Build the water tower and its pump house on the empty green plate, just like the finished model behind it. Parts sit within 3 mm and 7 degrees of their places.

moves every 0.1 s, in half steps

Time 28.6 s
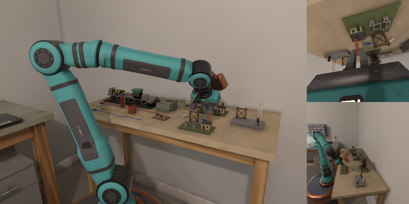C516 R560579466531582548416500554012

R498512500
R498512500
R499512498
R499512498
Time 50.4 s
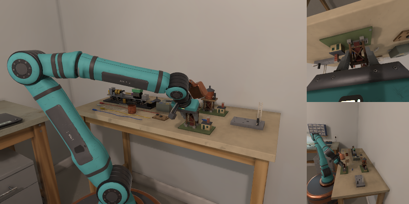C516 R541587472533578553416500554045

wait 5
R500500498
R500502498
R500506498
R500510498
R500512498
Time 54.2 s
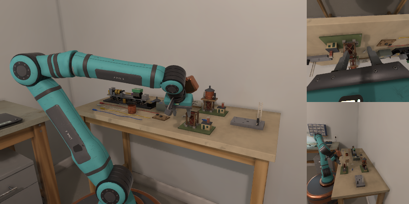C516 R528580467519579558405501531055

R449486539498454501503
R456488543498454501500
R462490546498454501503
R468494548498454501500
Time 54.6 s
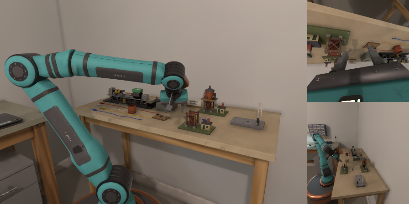C516 R520578474504581559400501505061

R470496548498452501503
R473498549498452501500
R475498550498452501503
R477498550498454501500
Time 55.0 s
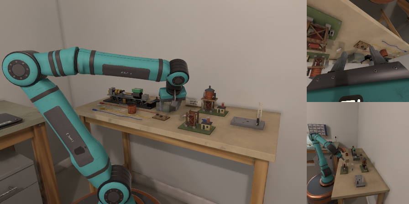C516 R515577482487582556403500477067

R479500552498454500500
R483502553498454500500
R487504554498454500500
R492506556498454500500
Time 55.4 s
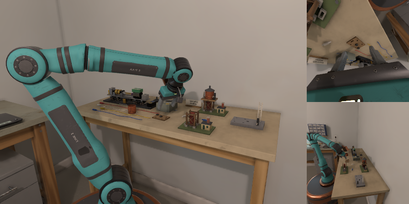C516 R512578491473583549412500452067

R496510557498454500503
R503514554500456498500
R508518549500460498500
R501528537500466498500
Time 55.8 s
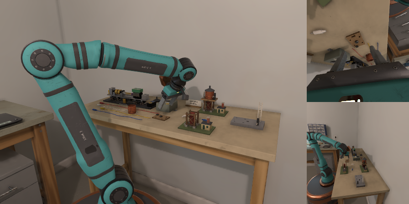C516 R512580501462584539428500430070

R489534526500472500500
R484530515500480500500
R485524509
hold
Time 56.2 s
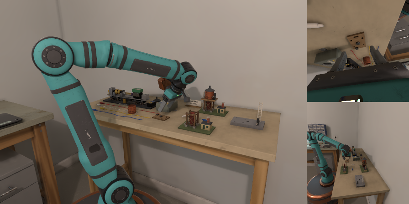C516 R511586504457584533438500421070

hold
hold
hold
R491514502
R484530506
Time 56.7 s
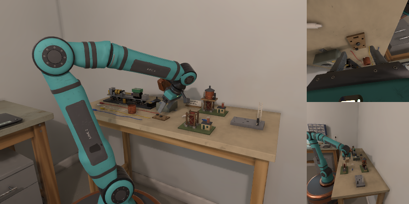C516 R510587505457584534438500421070

R479544511
R478546513
R479540511
R483532510
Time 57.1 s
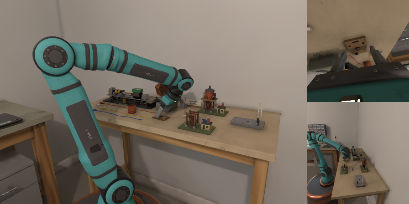C516 R507594507457584533438500421070

R488520507
hold
hold
R499498498500498500460
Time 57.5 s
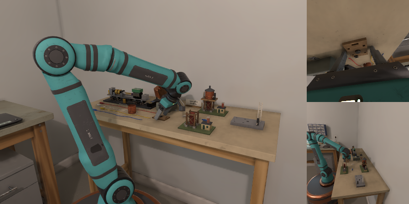C516 R506597508457584533438500421070

R499498498500498500460
R499498498500500500460
R498498500500500500490
R498498500500500500490
R498498500500500500490
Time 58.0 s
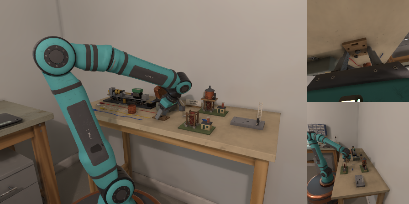C516 R506597508457584533439500421055

hold
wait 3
R500486500500506498500
R502472499500512498500
R505462497500524500500
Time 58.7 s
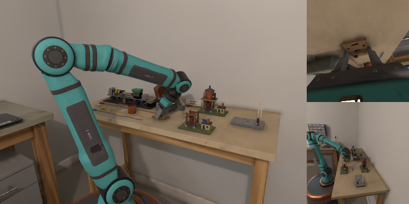C516 R506596508458584534437500423055

R510462494500534500500
R514466493500542500500
R516468492500546500500
R519472490500546500500
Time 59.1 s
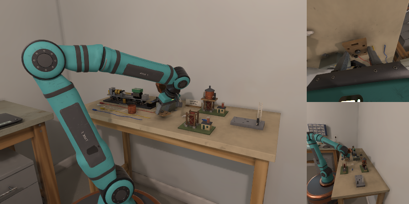C516 R508590507467584542421500438055

R519474488500546500500
R520478486500546498500
R520480486500546498500
R520480486500546498500
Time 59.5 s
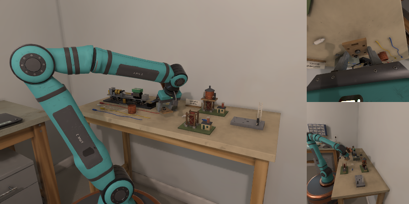C516 R511586505479584550407500462055

R520482486500546500500
R520482486500546500500
R520484484500546500500
R522484485500546498500
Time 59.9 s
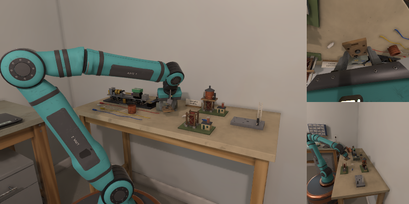C516 R515583503493584554401499488055

R522486485500546498500
R522486485500546498500
R520486484500546500500
R520486484500546500500
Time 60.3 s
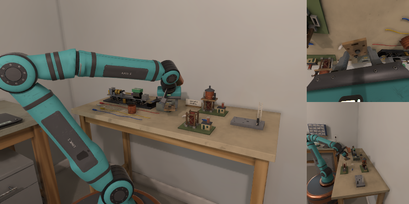C516 R519581501508584553401500515055

R520488484500546500500
R521488483500546498500
R521488481500546498500
R521488481500546498500
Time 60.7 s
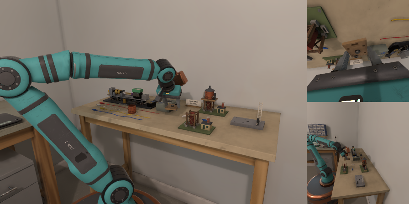C516 R522579498522584549409500542055

R521488483500546500500
R521488483500546500500
R521490481500546500500
R519490480500546500500
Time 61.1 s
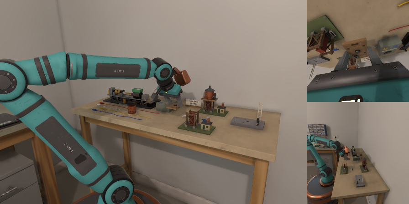C516 R526578495535584542424499564055

R519490480498546500500
R519490480498546500500
R520490478500546500500
R520490478500546500500
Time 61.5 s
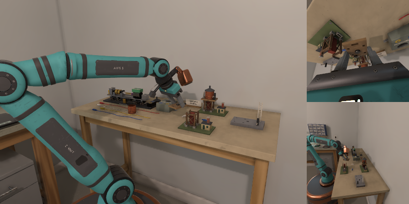C516 R529576491544584530444500583055

R520490478500546500500
R520490478500546500500
R520492478500546500500
R520492478500546498500
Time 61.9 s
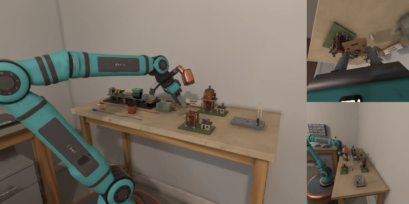C516 R533575488551584518468499595055

R520492478498546500500
R520492476498546500500
R518492476500546500500
R519494474500546500500
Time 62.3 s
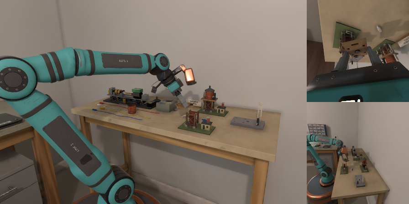C516 R536574484554584503495500600055

R519492474500546500500
R521494474498546500500
R521494474498546500500
R521498472498546500500
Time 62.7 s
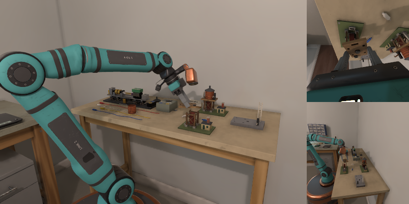C516 R539573479553584488522500598055

R522498470500546500500
R521502472500544500500
R519508474500540500500
R511518480500530500500
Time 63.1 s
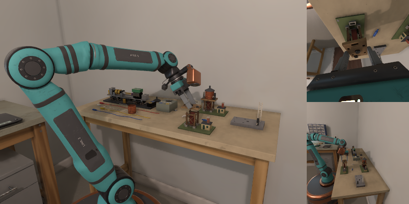C516 R543573475548584475546499589055

R505524489500520500500
R500518494
hold
hold
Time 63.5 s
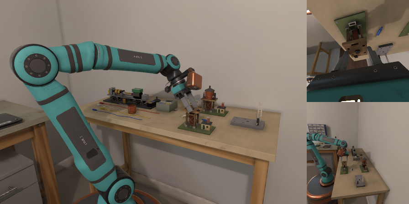C516 R544577473546584471554500584055

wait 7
R500500502
hold
R498504501
R498506500
